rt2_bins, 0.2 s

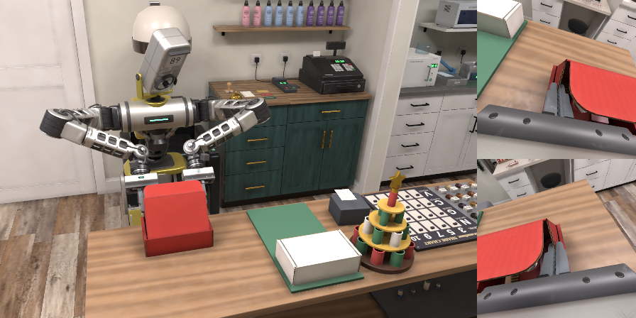R 488 -119 126, 79 -4 -61, -6 -100 -1, 2. L 496 83 126, 79 -2 -61, -2 -100 2, 2. Base. Camera 1695 -226 906, -84 31 -44, 33 94 3

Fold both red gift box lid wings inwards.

0 123 128 117 126 99 130 255 123 129 117 129 99 127 255 128 128 128
